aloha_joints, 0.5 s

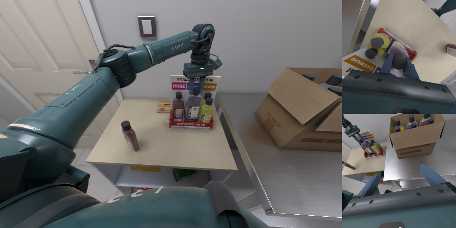R joints 97 132 -53 115 -44 83 -26, 225 -468 410, 74 34 -59, 40 -92 -3, 110. L joints 96 13 -82 56 -86 102 -97, 568 77 237, -6 -5 -100, -61 79 0, 32. Torso joints 374. Base. Head 20 42. Camera 108 28 508, 69 25 -67, 34 -94 0
[1.680, 0.219, -1.427, 0.981, -1.498, 1.776, -1.699, 0.29, 1.694, 2.307, -0.933, 2.014, -0.776, 1.447, -0.450, 1.00, 0.374, 0.000, 0.000, 0.000, 0.348, 0.741]

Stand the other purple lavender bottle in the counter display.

[1.628, 0.210, -1.453, 0.959, -1.532, 1.721, -1.732, 0.00, 1.695, 2.308, -0.933, 2.015, -0.776, 1.447, -0.450, 1.00, 0.374, 0.000, 0.000, 0.000, 0.348, 0.741]
